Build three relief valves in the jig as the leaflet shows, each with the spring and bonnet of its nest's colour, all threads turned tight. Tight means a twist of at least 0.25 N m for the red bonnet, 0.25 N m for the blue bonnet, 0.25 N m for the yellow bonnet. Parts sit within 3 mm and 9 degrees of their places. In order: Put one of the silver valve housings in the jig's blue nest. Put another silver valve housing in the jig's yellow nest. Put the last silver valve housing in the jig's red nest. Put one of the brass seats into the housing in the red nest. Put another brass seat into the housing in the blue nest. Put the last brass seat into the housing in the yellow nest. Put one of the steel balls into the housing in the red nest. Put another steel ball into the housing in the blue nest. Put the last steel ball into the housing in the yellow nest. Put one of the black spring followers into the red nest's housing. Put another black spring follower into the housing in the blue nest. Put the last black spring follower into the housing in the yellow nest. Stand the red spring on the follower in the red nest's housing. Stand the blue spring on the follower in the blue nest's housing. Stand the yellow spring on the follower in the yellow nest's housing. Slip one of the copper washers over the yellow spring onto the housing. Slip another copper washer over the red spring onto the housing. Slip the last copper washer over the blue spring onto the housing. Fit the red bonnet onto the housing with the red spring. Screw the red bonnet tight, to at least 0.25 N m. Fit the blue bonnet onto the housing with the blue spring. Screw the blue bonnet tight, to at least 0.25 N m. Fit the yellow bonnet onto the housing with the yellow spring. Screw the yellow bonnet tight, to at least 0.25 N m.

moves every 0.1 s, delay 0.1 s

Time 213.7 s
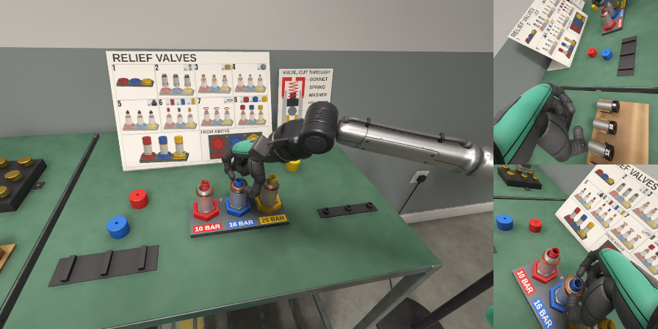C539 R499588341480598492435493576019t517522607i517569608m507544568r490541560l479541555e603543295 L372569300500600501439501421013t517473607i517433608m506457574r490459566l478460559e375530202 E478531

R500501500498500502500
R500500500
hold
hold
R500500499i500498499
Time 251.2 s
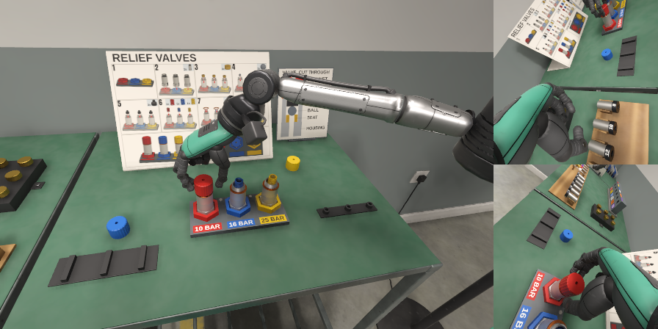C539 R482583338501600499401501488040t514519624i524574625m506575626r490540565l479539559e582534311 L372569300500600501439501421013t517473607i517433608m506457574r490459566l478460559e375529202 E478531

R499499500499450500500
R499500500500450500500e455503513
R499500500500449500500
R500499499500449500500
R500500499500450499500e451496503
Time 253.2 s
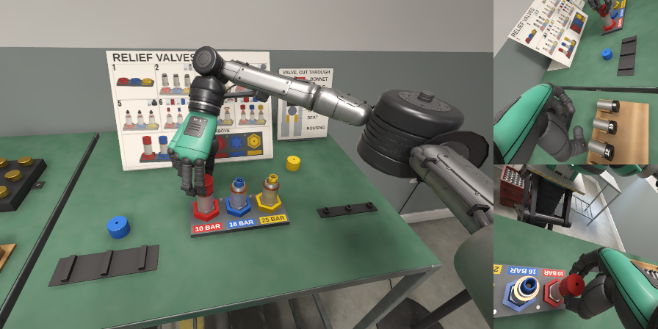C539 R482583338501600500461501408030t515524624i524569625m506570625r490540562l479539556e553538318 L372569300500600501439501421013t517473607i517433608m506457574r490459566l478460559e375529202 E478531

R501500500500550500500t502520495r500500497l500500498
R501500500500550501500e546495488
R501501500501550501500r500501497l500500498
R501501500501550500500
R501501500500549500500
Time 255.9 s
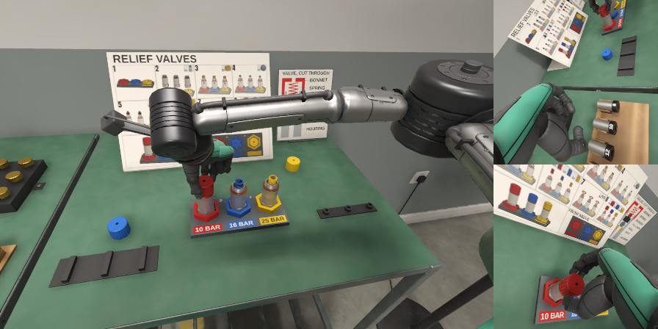C539 R482584338500600499517501598036t516521624i524573626m506573626r490543556l478542550e562528317 L372569300500600501439501421013t517473607i517433608m506457574r490459566l478460559e375530202 E478531

R501500500499450500500i500502500m500501500r500500503l500499501e545502487
R500499500499449501500t499499500r500500504l501498505
R500499501500450501500i500499500r501496505l501499504
R500499501500452501500r500498506l501499506
R500500501499453501500r500500503
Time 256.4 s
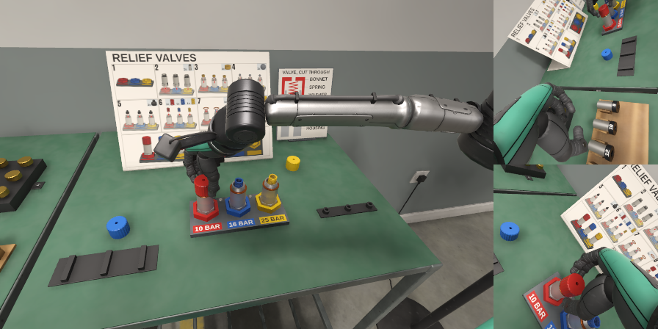C539 R482583337501600499432502573041t515519624i524575626m506575626r490542560l478540554e583530310 L372569300500600501439501421013t517473607i517433608m506457574r490459566l478460559e375529202 E478531

R500499501499454501500r500501503l500499504
R500499501499455501500r500500502l500500502e495506503
R499499501499453501500
R499499502500451501500r500499501
R499500501500450501500
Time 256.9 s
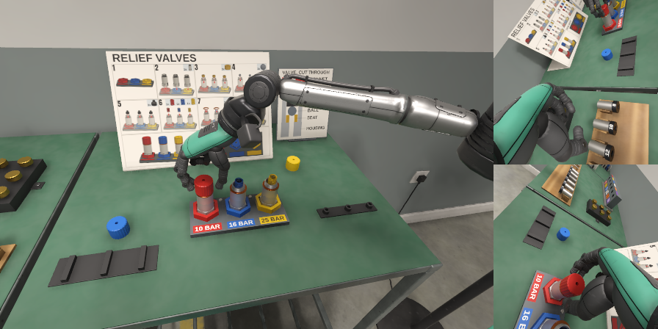C539 R482583338502600499400502496041t515519624i524575626m506575626r490541565l478539559e582534311 L372569300500600501439501421013t517473607i517433608m506457574r490459566l478460559e375529202 E478531

R499500500499450501500e462506513
R499500500499450500500
R499499500500450500500
R499500499501450500500e452498506
R500500500501450500500
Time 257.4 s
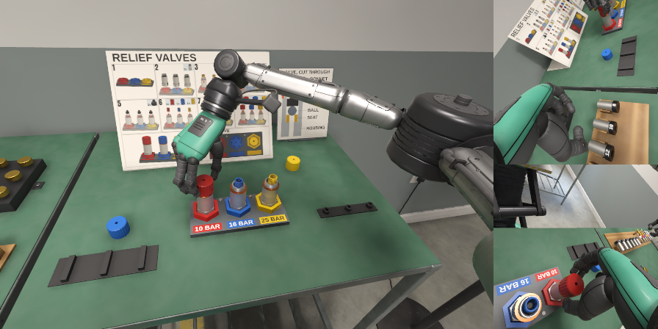C539 R482583338501600499444500417041t515519624i524575626m506575626r490540566l478539559e561538317 L372569300500600501439501421013t517473607i517433608m506457574r490459566l478460559e375529202 E478531

R500499500500465499500
R500500500500485499500
hold
R501500500501500499500
Rt500501500i500498500m500498500
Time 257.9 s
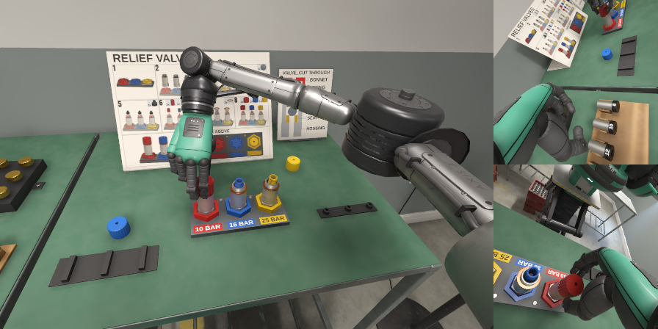C539 R481583338500600500492500400041t515519624i524575626m506575626r490540566l478539559e547538318 L372569300500600501439501421013t517473607i517433608m506457574r490459566l478460559e375530202 E478531

R500500500t500505500i500494500m500494500
hold
Rt500504500i500494500m500494500
R501501500t500499500i500499499m500497499
Rt500506499i500495499m500497499
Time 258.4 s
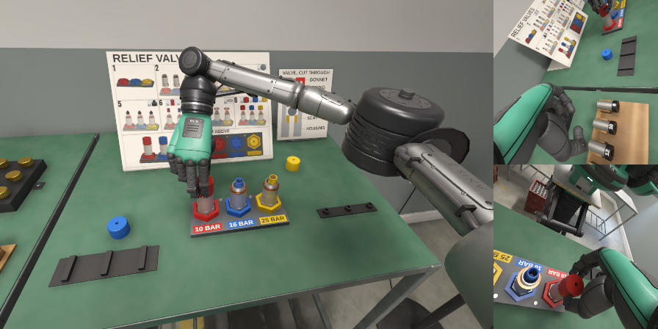C539 R481583338501600500492500400033t515522624i524571626m506570626r490540566l478539559e547538318 L372569300500600501439501421013t517473607i517433608m506457574r490459566l478460559e375530202 E478531

Rt501515497i499492498m500494498r500500497l501500498
R501500501500515500500t502519495i499491498m500493497
R501500501501535500500t502515496i499492498r500500497l501500497e534501500
R501500501501547500500t502516496i499490498m499491497r500500497
R502500500500550500500t503518496i498488497m499490497r500500497l500500498e549499494
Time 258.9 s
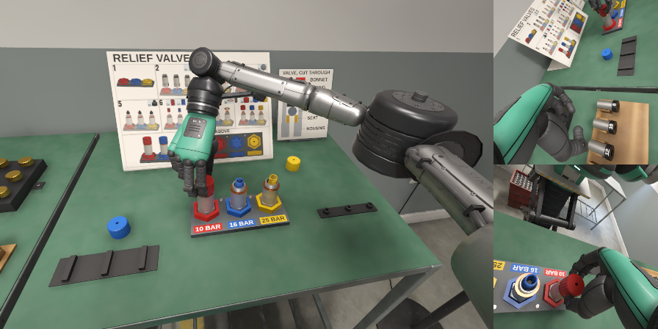C539 R482584338501600501468501405030t514524624i524570625m507569625r490540563l479539557e554538318 L372569300500600501439501421013t517473607i517433608m506457574r490459566l478460559e375530202 E478531

R502500500500551500500t503520495m499489497r500500497l500500498
R501500500500551500500t504521495i498488497r500500497l500500498
R501500500500551500500l500501498e541492486
R502500500501551500500r500501498l500501498
R502500499501549501500
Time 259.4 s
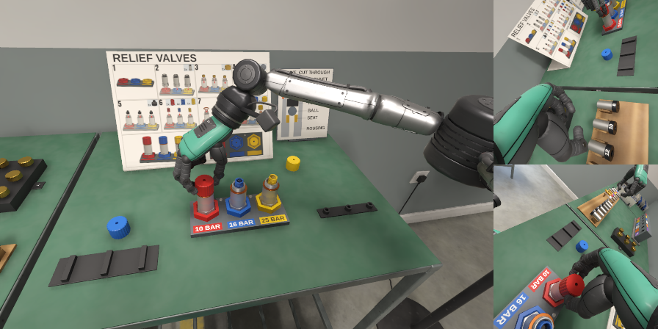C539 R482584338502600499404502470030t515524624i524570625m506568625r490540559l479540554e577536313 L372569300500600501439501421013t517473607i517433608m506457574r490459566l478460559e375530202 E478531

R501501499500546501500
R501501499500544500500t503521494r499501499l500501498e509487495
R501500499500545499500
R501500498500546499500
R500500498501548500500r500501499
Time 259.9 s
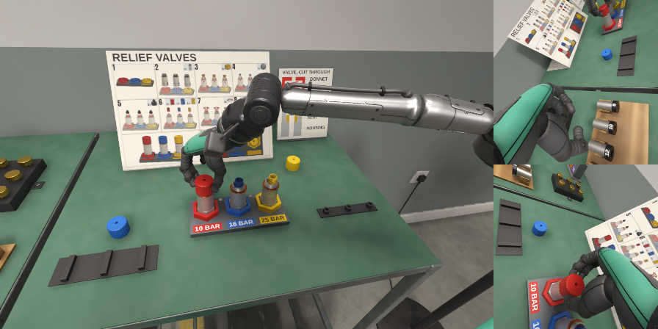C539 R482583338501600497416502553030t515524624i524570625m506568625r490541557l478541551e585530309 L372569300500600501439501421013t517473607i517433608m506457574r490459566l478460559e375529202 E478531

R500500499501550500500
R500500499500551499500e462493514
R499500498500551499500
R499500498501551499500e453495512
R500500498501544499500
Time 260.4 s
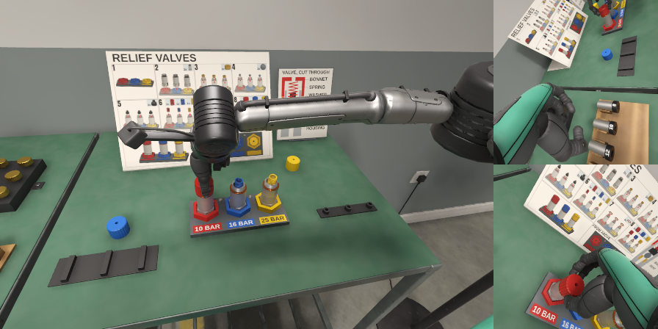C539 R482584338498600498491502600030t515524624i524569625m506568625r490542556l478542551e570527315 L372569300500600501439501421013t517473607i517433608m506457574r490459566l478460559e375529202 E478531

R500499499500525499500
hold
Rt502517495i499489497m500492497r500501499
Rt502514497i499491498m500493498
hold
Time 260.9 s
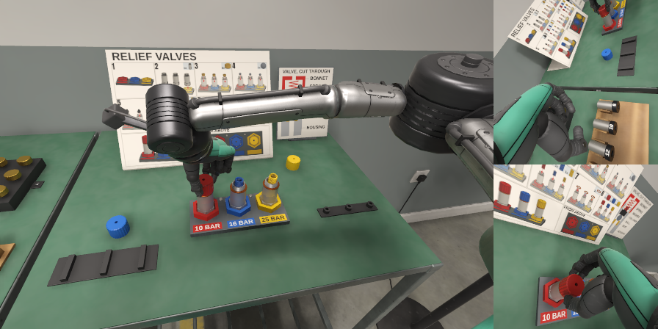C539 R482583337498600499532502595030t515524624i524569625m506568625r490542556l478542551e559527317 L372568300500600501439501421013t517473607i517433608m506457574r490459566l478460559e375529202 E478531

hold
R499499498500501500500t502515496
hold
R500500499500500500500t502516496
Ri498490498
Rt503515496i498491498
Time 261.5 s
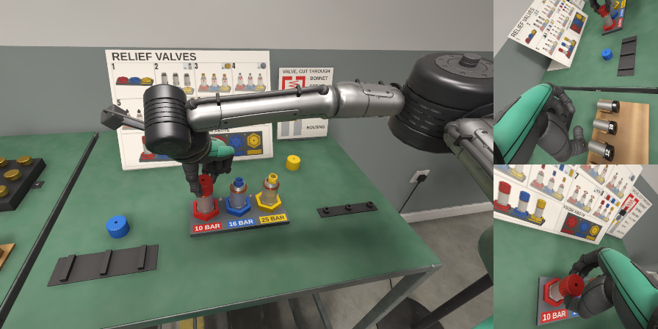C539 R482583337499600499532501595030t515524624i524569625m506568626r490543556l478542551e559527317 L372568300500600501439501421013t517473607i517433608m506457574r490459566l478460559e375529202 E478531

Rt502514497m500494498
R500499499t501506499i500496499m500497499
Rt499500500i501500500m500501500
Rt500499500i500501500
R500499499500499500500t500498500i500502500m500501500
R500499500500485500500t500498500i500502500m500502500
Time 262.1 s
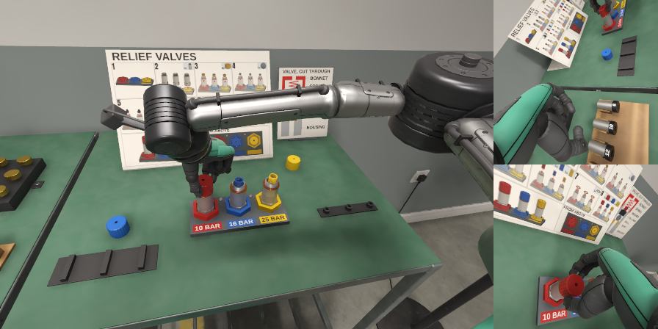C539 R482583337499600499532502595033t514522624i524571626m506570626r490543556l478542551e559527317 L372568300500600501439501421013t517473607i517433608m506457574r490459566l478460559e375529202 E478531

R500499501500465500500t500496500i500503500m500504500e531497494
R501500501500454500500t500497500i500503500m500504500
R501499500500451501500
R501500500499450501500m500502500r500499502l500499501e542505486
R501500500499450500500r500498506l501498505
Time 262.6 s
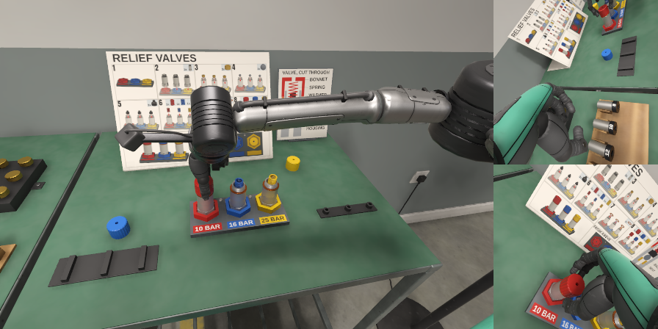C539 R482583337500600498471502596041t514518624i524575626m506574626r490543556l478542551e574528314 L372569300500600501439501421013t517473607i517433608m506457574r490459566l478460559e375529202 E478531

R500500501500451500500t501500500r500499504l500499504
R500500501500453501500i500499500r500497504l501499506
R500499501499454502500m500499499r500499505
R500499502499455501500l501499504
R500500502499454501500r500501503l500500502e489508506
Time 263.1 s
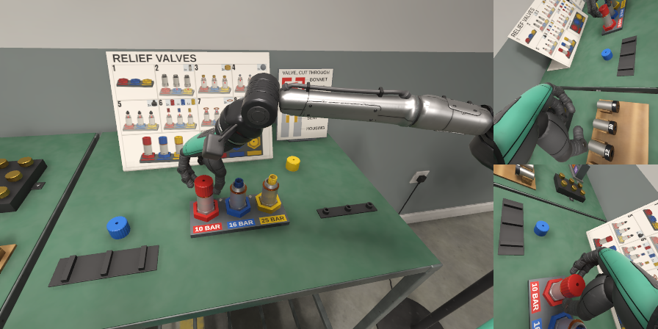C539 R482584337502600498407502537042t515518624i524575626m506575626r490539563l479539557e585531309 L372569300500600501439501421013t517473607i517433608m506457574r490459566l478460559e375530202 E478531

R500500501499452501500
R499499501500451501500r500500501
R499500500500450501500
R499500500500450501500e459505513
R499500500500450500500
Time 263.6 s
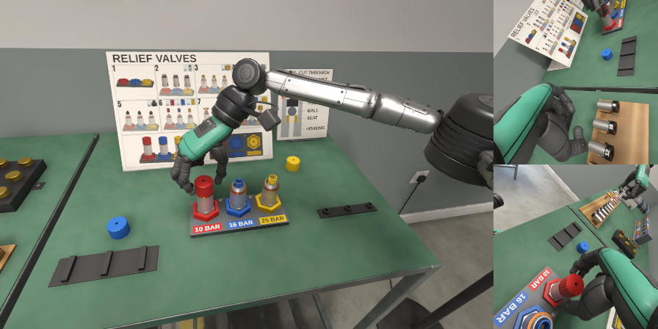C539 R482584338502600499413501451041t515518624i524574626m506574625r490540566l479539559e573537314 L372569300500600501439501421013t517473607i517433608m506457574r490459566l478460559e375530202 E478531

R499499500500450500500
R500500499500450500500e450498505
R500500499500458500500
R500499500501477499500
R501500500501493499500
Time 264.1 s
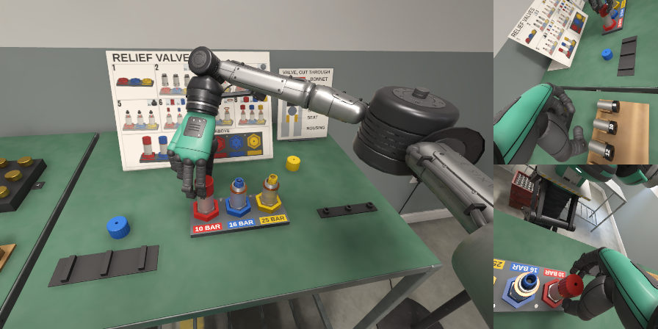C539 R481583338500600499484499401041t515518624i524574626m506574625r490540566l479539559e549537318 L372569300500600501439501421013t517473607i517433608m506457574r490459566l478460559e375529202 E478531

hold
hold
hold
Rt500502500i500497500m500499500
R500501500t500505500i500494500m500496500
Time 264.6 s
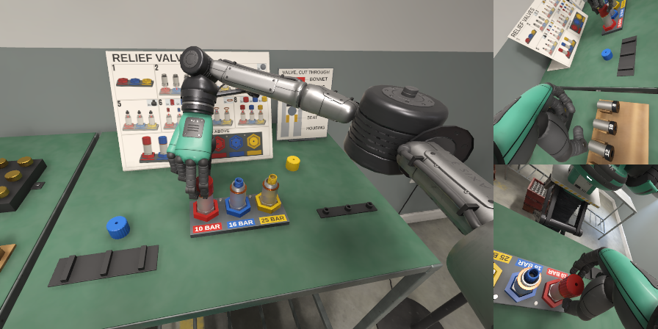C539 R481583338501600500490500400041t515518624i524574626m506574625r490540566l479539559e547537318 L372569300500600501439501421013t517473607i517433608m506457574r490459566l478460559e375529202 E478531

R500501500i500494500
Rt500504500i500494500m500496500
Rt500499500i499499499m500496500
R500500500500504500500m500496500
R500500500500521500500t500506499i499494499m500499500
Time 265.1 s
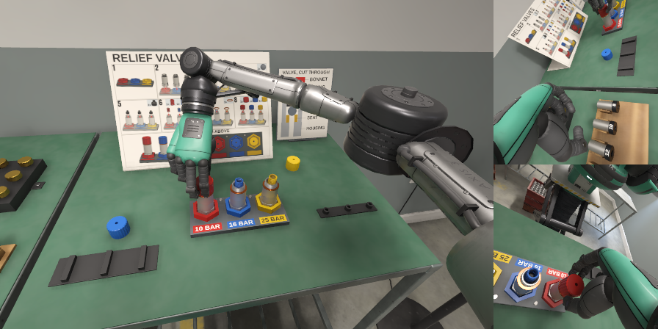C539 R481584338501600500490500400033t515521625i524570626m506570625r490540566l479539559e547537318 L372569300500600501439501421013t517473607i517433608m506457574r490459566l478460559e375529202 E478531

R501501501500540500500t501518496i499489498m500495498r500501498l500500498e538501499
R502500501500550500500t502524494i499486497m500493497r500500497l501500497
R502500500501552500500t504524493i498485496m500491496r500500497
R502500500501552500500t505526492i497483495m500490496r500500497l501501497e549496489
R501500500501552501500t506527491i497483495m500489496r500500497
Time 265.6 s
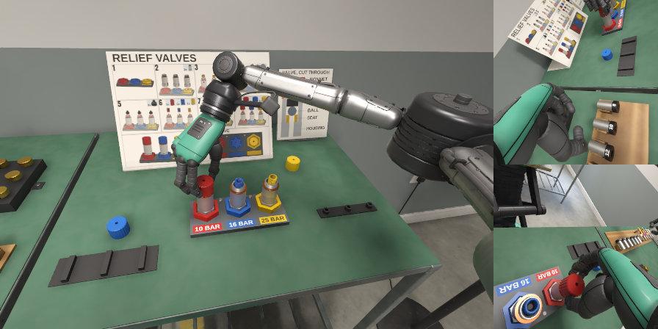C539 R481584338502600500429501430029t513524624i525569626m506568625r490540563l479539557e566538316 L372569300500600501439501421013t517473607i517433608m506457574r490459566l478460559e375529202 E478531

R501500500501551501500r500500497l500500498e540489485
R502500499500549501500r500500497l500500498
R502500499500547501500
R501500499501545500500t507526492i497482495r500501497l500501498
R501501498501544500500
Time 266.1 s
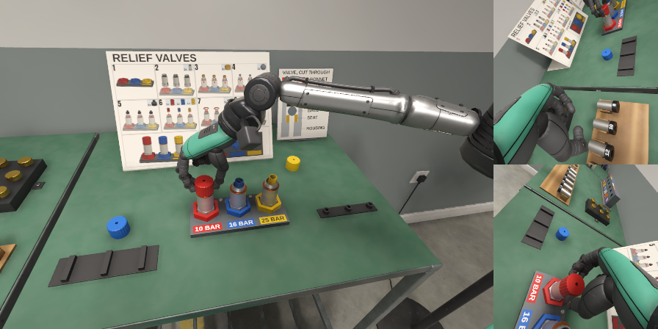C539 R482584338501600499401501515029t513525624i525569626m506568625r491540559l479540553e584532310 L372569300500600501439501421013t517473607i517433608m506457574r490459566l478460559e375529202 E478531

R500501498501544500500e496500502
R500501499501546500500r499501499l500501499
R500501499500549500500
R500500499501545500500e472494512
R500500499501526500500t506527491r500502499
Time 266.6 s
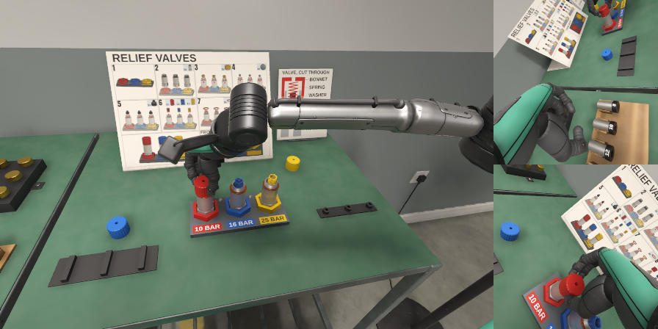C539 R482584338499600499446501584029t514525624i524569626m506568625r490542556l478542551e581531311 L372569300500600501439501421013t517473607i517433608m506457574r490459566l478460559e375529202 E478531

hold
hold
R500500500500501499500
Rt508527491
R500500499
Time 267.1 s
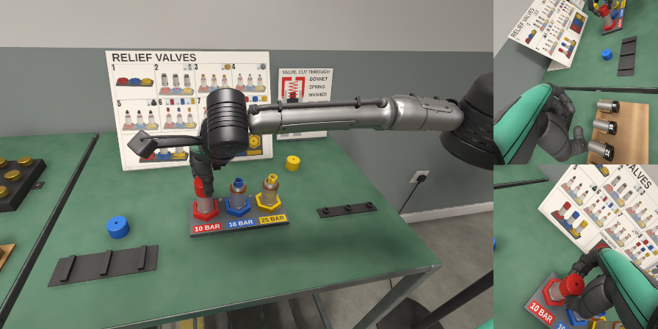C539 R482584337499600500466500594029t513525624i524569626m506568625r490543556l478542551e576529313 L372568300500600501439501421013t517473607i517433608m506457574r490459566l478460559e375529202 E478531

R500500499500504500500
R500500500500516500500
R500500500500523500500t509527491
R500500499500516500500
hold
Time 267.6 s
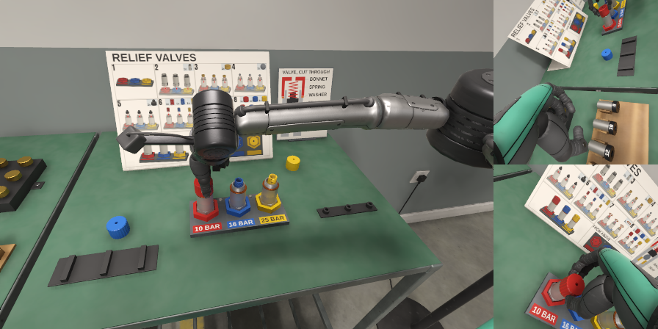C539 R482584337499600500485500599029t513525624i525569626m507568625r490543556l478542551e571529315 L372569300500600501439501421013t517473607i517433608m506457574r490459566l478460559e375529202 E478531

Rt511527491m499488495
R500500500500501499500
hold
hold
R500500499500508500500t513532489i497480494m499486495
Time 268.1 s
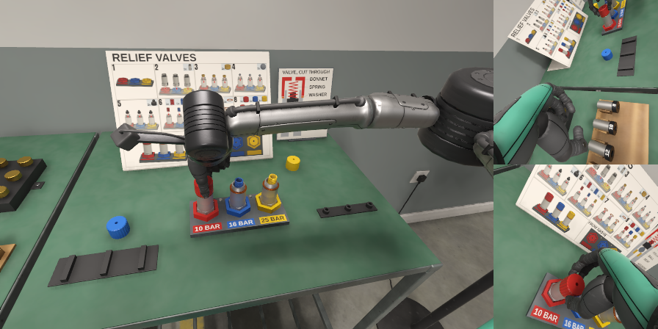C539 R482584337500600500490500599029t512525624i525569626m506568625r490543556l478542551e570529315 L372569300500600501439501421013t517473607i517433608m506457574r490459566l478460559e375529202 E478531

R500500499500515500500t513536485i496478492m499484493
R499501499500517500500t513537484i496477492e483499504
R499501499500518500500
R500501499500518500500t514537484m500483493
R499501500500518500500
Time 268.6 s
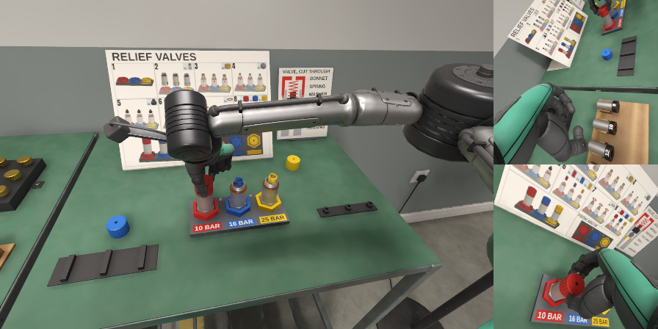C539 R482584337499600500513500599027t512526623i526569626m505568624r490543556l478542551e564529316 L372568300500600501439501421013t517473607i517433608m506457574r490459566l478460559e375529202 E478531

R498501500500518500500e481498502
R498501500500517500500t517536485i494476492m500485494e482494501
R499501500500512500500t519536485
hold
Rt521536484i495475491
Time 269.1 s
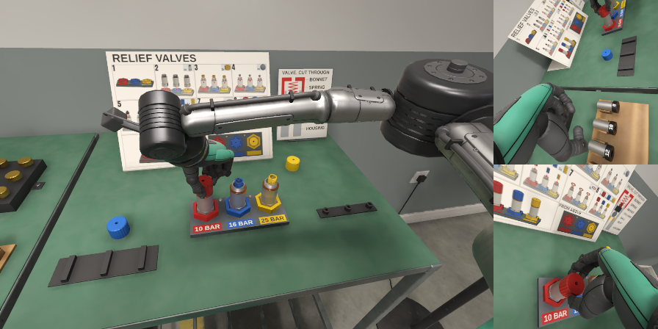C539 R482584337499600500539500592026t508527623i526569626m506567624r490543556l478542551e557528317 L372569300500600501439501421013t517473607i517433608m506457574r490459566l478460559e375530202 E478531

hold
Rt515528490i496481494m500488496
R498500500t506510498i497494499m500496499
Rt499499500i499501500m500501500
Rt500499500i499501500m500501500
R499500500t501498500i499502500m500502500
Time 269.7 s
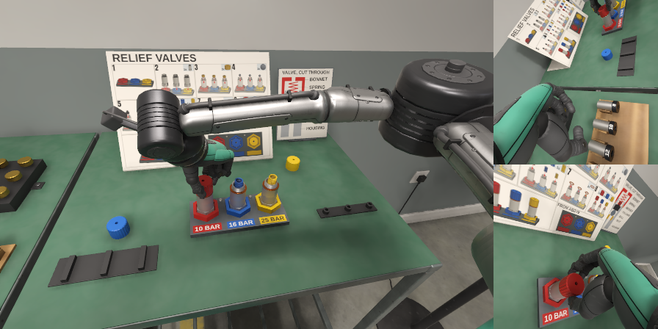C539 R482584337499600500540500592029t507525623i526570626m506569624r490543556l478542551e556528317 L372569300500600501439501421013t517473607i517433608m506457574r490459566l478460559e375529202 E478531

Rt502498500i499502500m500502500
Rt503494500i499505499m500506500r500499501l500499501
Rt505491500i499506499m500510500r500499502l500500503
Rt505494501i499504500r500498506l500499503
Rt504498501i499501500m501502500r500499504l501497504
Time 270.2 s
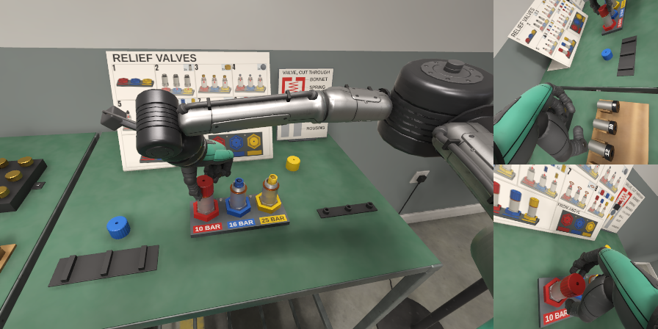C539 R482584337499600500541500591045t511517623i525576625m506578625r490542557l478541553e556528317 L372569300500600501439501421013t517473607i517433608m506457574r490459566l478460559e375529202 E478531

Rm501497501r500497504l501498505
Rr500498504
Rt501501500l500501503
Rl500500502
Rr500501501
Rr500501501
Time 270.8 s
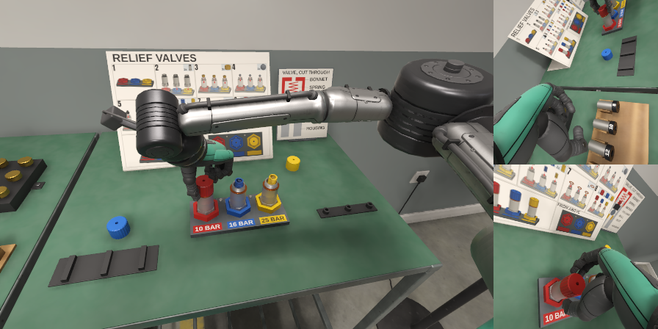C539 R482584337499600500541500591044t515517624i524576625m507576626r490540565l478539560e556528317 L372569300500600501439501421013t517473607i517433608m506457574r490459566l478460559e375529202 E478531

Rr500501501
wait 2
R500487500500493500500t500495500i500505500m500505500
R498474500500486500500
R489471497500484500500
R478478493500484500500e492488499
R467494489500483500500e481492500
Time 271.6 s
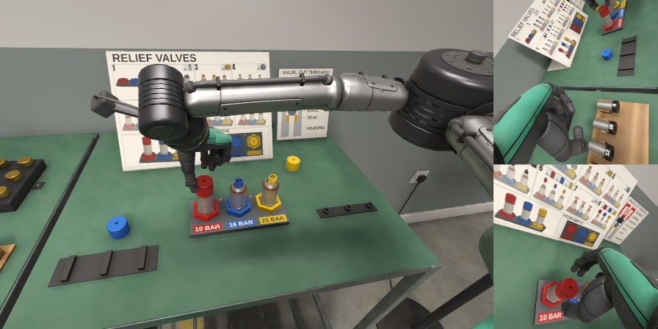C539 R479576337499600500525500597053t515513624i524581625m507581626r490540566l478539560e558525317 L372569300500600501439501421013t517473607i517433608m506457574r490459566l478460559e375529202 E478531

R460511487500483500500
R458521487500484500500
R460524488500484500500
R461525488500484500500
R463526488500484501500e475511498
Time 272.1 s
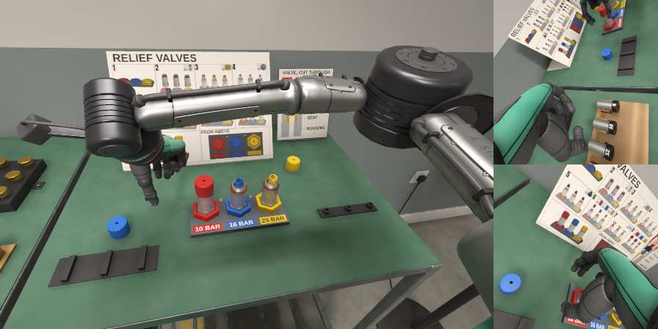C539 R459581331500600500494500600053t515513624i524581625m507581626r490540566l478539560e545526317 L372569300500600501439501421013t517473607i517433608m506457574r490459566l478460559e375529202 E478531

R466524489500483501500e480511498
R470521490500483501500e484510498
R476518492500484501500
R481513495500485501500
R490508497500491501500
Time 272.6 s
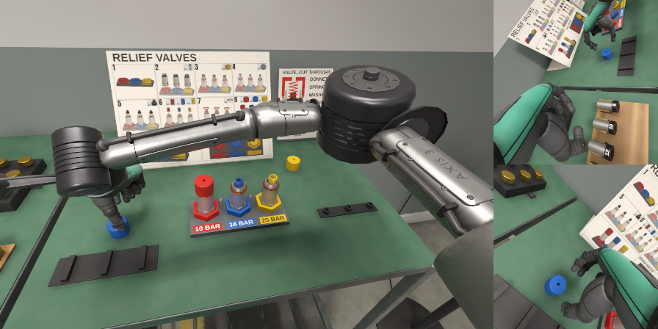C539 R442593325500600500464500593053t515513624i524581625m507581626r490540566l478539560e534532316 L372569300500600501439501421013t517473607i517433608m506457574r490459566l478460559e375529202 E478531

R497502499
hold
R500500500500500500500
hold
hold
R501503499
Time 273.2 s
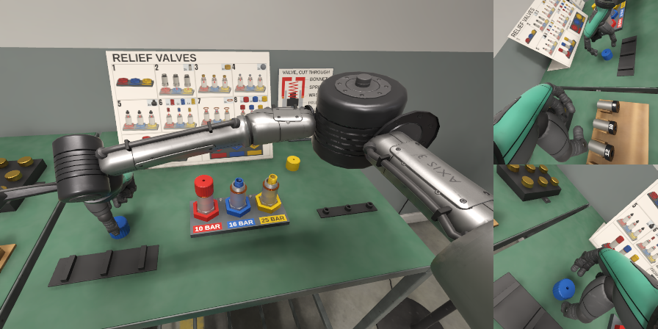C539 R439595325500600500456500590053t515513624i524581625m507581626r490540566l478539560e533533316 L372569300500600501439501421013t517473607i517433608m506457574r490459566l478460559e375529202 E478531

R501507499
R501514499
R500518499
R500514500
R500507500
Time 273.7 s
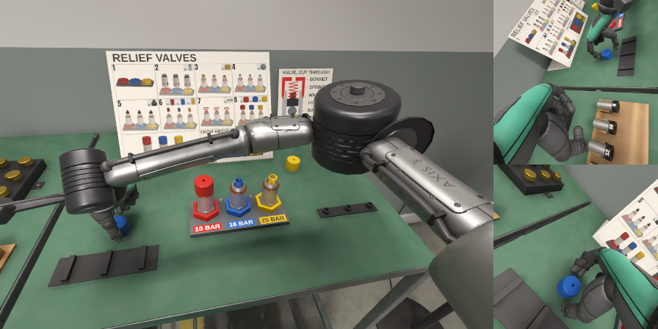C539 R439600324500600500456500590053t515513624i524581625m507581626r490540566l478539560e533536316 L372569300500600501439501421013t517473607i517433608m506457574r490459566l478460559e375529202 E478531

hold
hold
hold
R501500500t500506500i500495500m500494499
hold
R500500500t500506500i500495500m500495500
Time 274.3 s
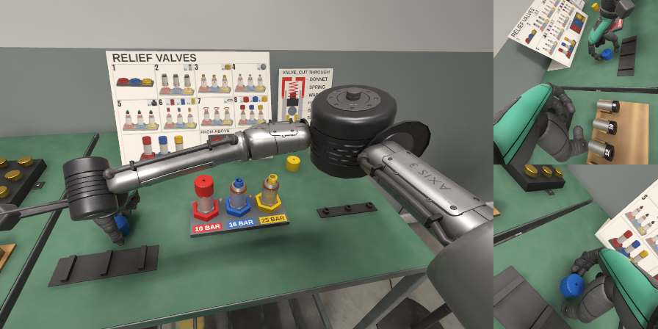C539 R439602324500600500457500590051t515514624i524580625m507580625r490540566l478539560e533537316 L372569300500600501439501421013t517473607i517433608m506457574r490459566l478460559e375529202 E478531

R500500500t500504500i500495500m500496500
Rt500503500i500495500m500496500
Rt500503500i500495500m500495500
Rt500504500i500495500m500495500
Ri500495500m500495500
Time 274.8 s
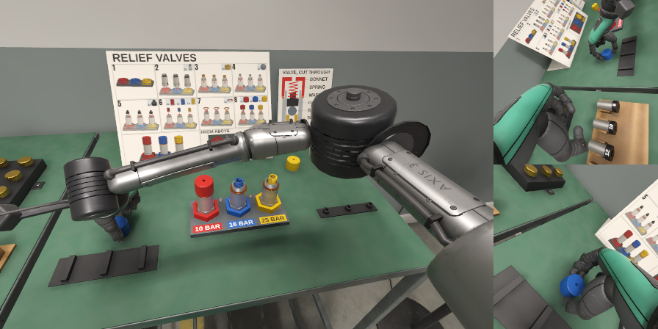C539 R439603324500600500457500590036t515521624i524572625m507571625r490540566l478539560e533537316 L372569300500600501439501421013t517473607i517433608m506457574r490459566l478460559e375529202 E478531

Rt501500500i499499500m499500500
Rt501508499i499497499m500497499r500500499l500500499
Rt501516496i499494498m500494497r500500497l501500497
Rt501521495i499491498m500491497
R500497500500499500500t501519495i499490498r500500497l501501497
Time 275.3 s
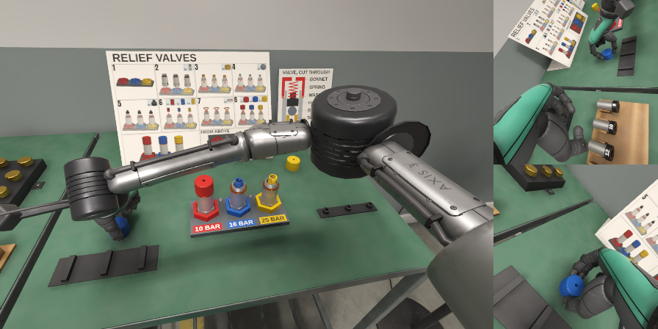C539 R439603324500600500457500590031t515523624i524570625m506569625r490540564l479539559e533537316 L372569300500600501439501421013t517473607i517433608m506457574r490459566l478460559e375529202 E478531

R502485500500496500500t501519495i499489497m499490497r500500497l501501497e505490501
R505472501500493500500e514483503
R513463503500492500500r500500497l500500498e523482504
R521460506500491500500e532482504
R530461509500491500500i498490498r500501497l500500498e539481502
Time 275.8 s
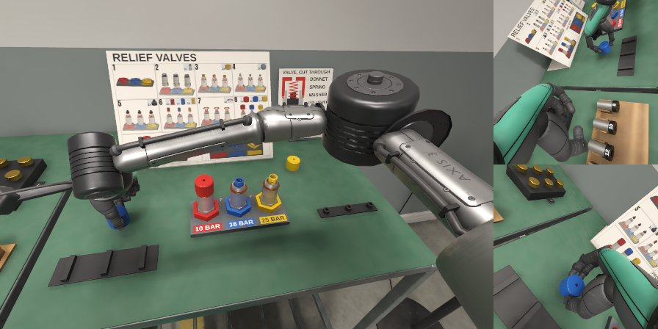C539 R442592325500600500449500586030t515524624i524568625m506568625r490540560l479540554e538532317 L372569300500600501439501421013t517473607i517433608m506457574r490459566l478460559e375529202 E478531

R537466510500492500500e546485500
R543472512499492500500e551491497
R546478513499491500500r499501499l500501499e554495493
R548484514500491500500
R550488515500491500500
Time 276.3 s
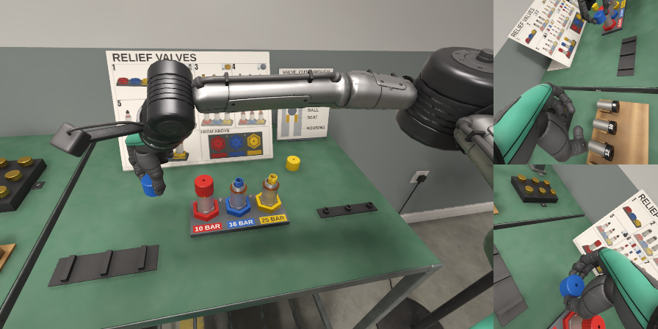C539 R462575331499600499435500576030t515524624i524569625m506568625r490541557l479540552e564525316 L372569300500600501439501421013t517473607i517433608m506457574r490459566l478460559e375529202 E478531

R550493515499491499500r500501499l500501499
R549497514499492499500
R545500513500492500500
R540503511500491500500e534505478
R532506509500491499500
